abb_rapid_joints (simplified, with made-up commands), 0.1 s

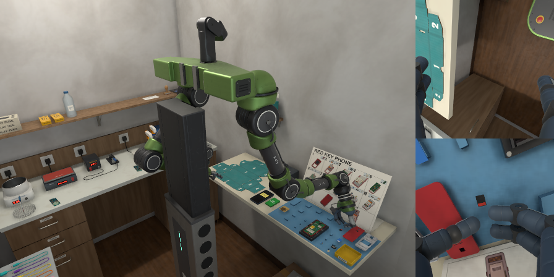R joints 8 17 66 -41 -89 -80, 539 -360 924, -1 -1 -100, 25 97 -2, 9, tips 0 -14 130, 12 12 131, -12 12 130. L joints 8 -56 137 0 -94 0, 160 232 1010, 45 6 -89, -88 -13 -45, 126, tips 0 75 145, 12 -74 147, -12 -74 147. Torso joints 831. Base. Camera -588 -930 1931, 49 77 -41, 83 -56 -6
T_ROB_R: MoveAbsJ [8.0,17.2,65.7,-40.6,-89.1,-80.4], v10, fine, tool0;
T_ROB_R: g_MoveTo 8.9;
T_ROB_R: Set_thumb [0.0,-13.7,129.6];
T_ROB_R: Set_index [11.5,12.2,130.9];
T_ROB_R: Set_middle [-11.5,12.4,130.3];
T_ROB_L: MoveAbsJ [7.8,-56.0,137.1,0.0,-94.1,0.3], v10, fine, tool0;
T_ROB_L: g_MoveTo 126.1;
T_ROB_L: Set_thumb [0.0,75.2,145.4];
T_ROB_L: Set_index [11.5,-74.1,146.5];
T_ROB_L: Set_middle [-11.5,-74.1,146.5];
Set_torso [830.9];
Set_base [0.0,0.0,0.0];

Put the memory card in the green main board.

T_ROB_R: MoveAbsJ [8.0,15.9,66.7,-40.6,-88.8,-80.2], v60, fine, tool0;
T_ROB_R: g_MoveTo 8.3;
T_ROB_R: Set_thumb [0.0,-13.3,129.5];
T_ROB_R: Set_index [11.5,11.7,130.4];
T_ROB_R: Set_middle [-11.5,12.3,130.4];
T_ROB_L: MoveAbsJ [7.6,-56.0,137.1,0.0,-94.1,0.5], v10, fine, tool0;
